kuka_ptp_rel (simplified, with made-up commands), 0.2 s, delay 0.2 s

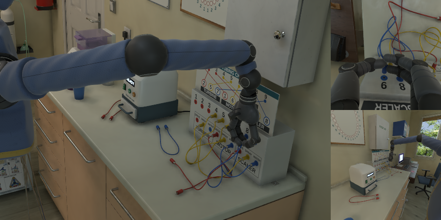R joints 121 42 -130 77 -75 25 18, 894 -480 1073, 4 2 -100, -23 97 1, 0, tips 0 -12 159, 15 3 161, -15 12 160. Torso joints 687. Base. Camera 79 -1747 1909, 33 84 -44, 94 -34 5

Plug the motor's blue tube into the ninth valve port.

PTP_REL {A1 -0.07, A2 -0.04, A3 0.01, A4 -0.08, A5 0.03, A6 0.00, A7 -0.02}
SET_thumb({thumb_x 0.0, thumb_y -1.5, thumb_z 0.5})
SET_index({index_x 0.0, index_y 1.0, index_z 0.5})
SET_middle({middle_x 0.0, middle_y 1.0, middle_z 0.5})
